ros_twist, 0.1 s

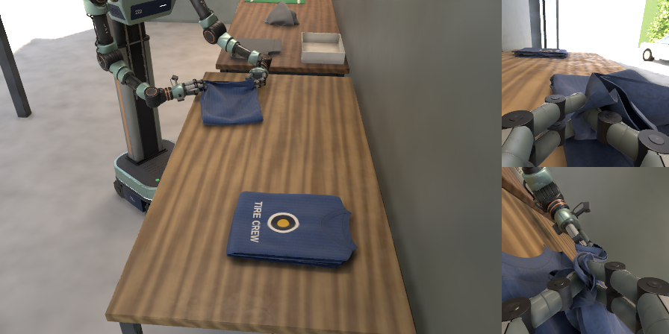R 457 -1 64, 50 86 10, 46 -37 81, 0, tips 0 -9 144, 12 6 145, -12 7 145. L 611 172 67, 50 -87 -3, -87 -50 0, 0, tips 0 6 143, 12 -7 145, -12 -6 145. Base. Camera 1863 -1220 924, -55 60 -58, 74 68 0

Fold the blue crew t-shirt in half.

right_twist: {linear: {x: -0.014, y: 0.005, z: 0.006}, angular: {x: 0.00, y: 0.00, z: 0.00}}
right_gripper: {position: 0.005}
right_thumb: {thumb_x: 0.000, thumb_y: -0.051, thumb_z: 0.021}
right_index: {index_x: 0.000, index_y: 0.032, index_z: 0.012}
right_middle: {middle_x: 0.000, middle_y: 0.040, middle_z: 0.010}
left_twist: {linear: {x: -0.002, y: 0.012, z: -0.005}, angular: {x: 0.00, y: 0.00, z: 0.00}}
left_gripper: {position: 0.004}
left_thumb: {thumb_x: 0.000, thumb_y: 0.051, thumb_z: 0.020}
left_index: {index_x: 0.000, index_y: -0.041, index_z: 0.011}
left_middle: {middle_x: 0.000, middle_y: -0.040, middle_z: 0.010}
cmd_vel: {linear: {x: 0.000, y: 0.000}, angular: {z: 0.00}}
